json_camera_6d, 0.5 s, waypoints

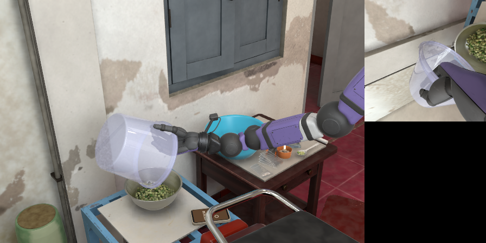R -79 20 1265, -76 -42 -50, -65 41 64, 0, tips 15 43 121, 22 59 122, 4 53 122, -12 50 118, -28 64 107. Base. Camera 900, -4 -89 -46
{"arm": {"position": [-0.079, 0.020, 1.265], "rotation": [0.069, -0.809, 0.583, -0.651, 0.406, 0.641], "gripper": 0.000, "thumb": [0.015, 0.043, 0.121], "index": [0.022, 0.059, 0.122], "middle": [0.004, 0.053, 0.122], "ring": [-0.012, 0.050, 0.118], "little": [-0.028, 0.064, 0.107]}, "base": [0.000, 0.000, 0.000]}

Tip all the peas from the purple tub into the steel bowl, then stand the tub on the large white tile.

{"arm": {"position": [-0.069, 0.018, 1.271], "rotation": [0.093, -0.788, 0.608, -0.684, 0.393, 0.615], "gripper": 0.000, "thumb": [0.013, 0.065, 0.110], "index": [0.021, 0.044, 0.117], "middle": [0.004, 0.049, 0.120], "ring": [-0.012, 0.045, 0.115], "little": [-0.027, 0.064, 0.107]}, "base": [0.000, 0.000, 0.000]}
